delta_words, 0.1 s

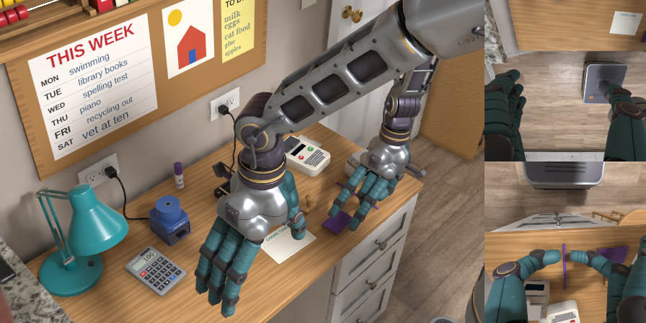R 411 1273 1263, -8 99 -10, -73 -13 -68, 18, tips 0 -25 208, 37 164 207, 0 22 210, -37 164 207. L 37 925 751, 0 100 0, 72 0 69, 202, tips 0 120 232, 37 -117 234, 0 -117 234, -37 -117 234. Camera 1298, 0 66 75, 100 0 0

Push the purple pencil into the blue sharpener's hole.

R left 1 down 1 tipleft 1 close 1t500500500m500500500 L down 1
